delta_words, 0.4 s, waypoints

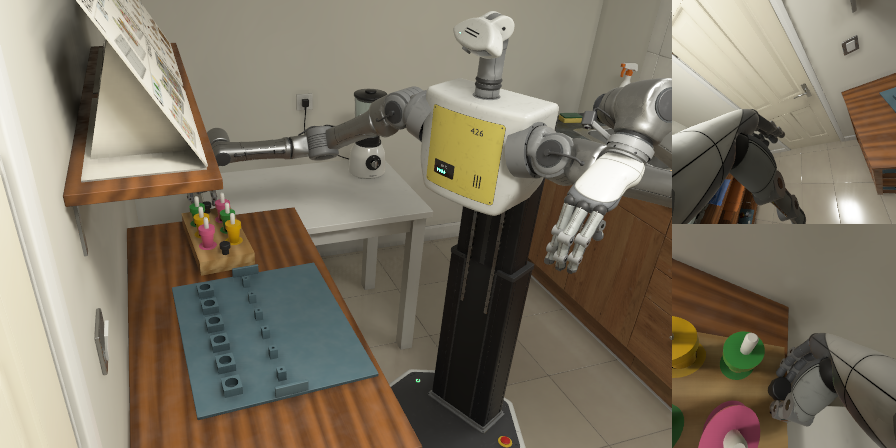R -427 956 1809, 25 97 -2, -96 25 12, 36, tips 14 25 134, 26 77 136, 6 77 135, -10 43 70. L 385 474 786, 0 100 0, 73 0 68, 104, tips 9 10 133, 25 -112 135, 7 -113 135, -11 -113 131. Base. Camera 1901, 1 49 87, 100 -2 0

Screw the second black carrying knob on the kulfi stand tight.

R left 1 up 1 tipnear 1 ccw 38 close 10t501506500i500493500m501495500r500500502 L right 0 B500500500
